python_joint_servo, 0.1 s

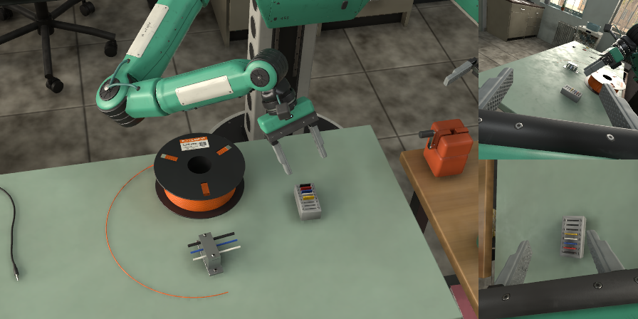R joints 49 40 -42 122 -126 88 54, 583 -148 132, 49 32 -81, 17 -95 -27, 70. L joints 23 47 -10 117 -74 47 -32, 573 202 240, 44 -90 -7, -89 -44 13, 110. Torso joints 560. Camera 1578 -533 1252, -66 16 -73, 21 98 3
right.servo_j([0.855, 0.697, -0.738, 2.127, -2.206, 1.540, 0.935])
right.gripper.move(0.070)
left.servo_j([0.398, 0.820, -0.181, 2.045, -1.283, 0.822, -0.553])
left.gripper.move(0.110)
torso.move(0.560)

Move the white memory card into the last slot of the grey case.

right.servo_j([0.879, 0.639, -0.832, 2.123, -2.354, 1.626, 1.019])
